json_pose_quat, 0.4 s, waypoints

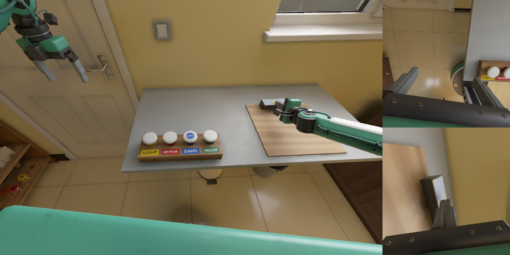R 754 -382 85, 93 13 -35, 35 6 94, 0. L 544 464 311, 0 0 -100, 0 -100 0, 110. Base. Camera 132 7 582, 65 6 -76, 9 -100 0
{"right": {"position": [0.754, -0.382, 0.085], "rotation": [0.375, 0.538, 0.623, 0.427], "gripper": 0.000}, "left": {"position": [0.544, 0.464, 0.311], "rotation": [0.000, -1.000, 0.000, 0.001], "gripper": 0.110}, "base": [0.000, 0.000, 0.000]}

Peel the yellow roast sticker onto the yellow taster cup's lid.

{"right": {"position": [0.716, -0.290, 0.097], "rotation": [0.338, 0.562, 0.651, 0.383]}}
